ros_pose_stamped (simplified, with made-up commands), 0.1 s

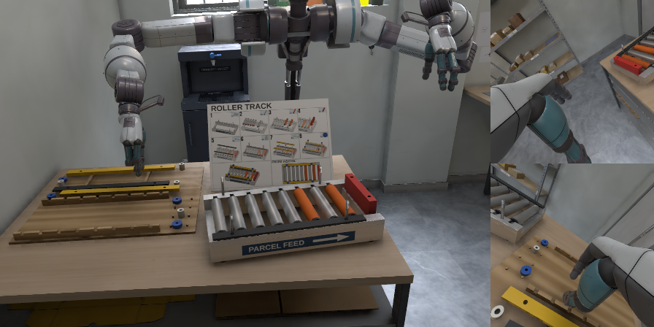R 633 -589 978, 7 1 -100, 100 2 7, 15, tips 21 33 153, 23 83 155, 9 54 93. L 525 378 1180, 0 0 -100, -100 0 0, 119, tips 21 14 152, 30 -130 154, 6 -130 154. Base. Camera 1812 -272 1512, -91 1 -42, 4 100 -5
right_pose: {position: {x: 0.6329, y: -0.5889, z: 0.9782}, orientation: {x: 0.699, y: 0.715, z: 0.025, w: 0.022}}
right_gripper: {position: 0.0152}
right_thumb: {thumb_x: 0.0214, thumb_y: 0.0329, thumb_z: 0.1532}
right_index: {index_x: 0.0228, index_y: 0.0829, index_z: 0.1548}
right_middle: {middle_x: 0.0088, middle_y: 0.0542, middle_z: 0.0932}
left_pose: {position: {x: 0.5246, y: 0.3783, z: 1.1796}, orientation: {x: 0.707, y: -0.707, z: 0.001, w: 0.001}}
left_gripper: {position: 0.1190}
left_thumb: {thumb_x: 0.0214, thumb_y: 0.0137, thumb_z: 0.1519}
left_index: {index_x: 0.0299, index_y: -0.1296, index_z: 0.1536}
left_middle: {middle_x: 0.0058, middle_y: -0.1301, middle_z: 0.1545}
base: {forward: 0.0000, left: 0.0000, turn_left: 0.000}

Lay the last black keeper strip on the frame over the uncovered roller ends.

right_pose: {position: {x: 0.6022, y: -0.6347, z: 0.9662}, orientation: {x: 0.702, y: 0.711, z: 0.026, w: 0.026}}
right_gripper: {position: 0.0158}
right_thumb: {thumb_x: 0.0215, thumb_y: 0.0333, thumb_z: 0.1539}
right_index: {index_x: 0.0228, index_y: 0.0818, index_z: 0.1547}
right_middle: {middle_x: 0.0087, middle_y: 0.0542, middle_z: 0.0933}
left_pose: {position: {x: 0.5245, y: 0.3782, z: 1.1796}, orientation: {x: 0.707, y: -0.707, z: 0.000, w: 0.000}}
left_thumb: {thumb_x: 0.0213, thumb_y: 0.0135, thumb_z: 0.1519}
left_index: {index_x: 0.0300, index_y: -0.1296, index_z: 0.1536}
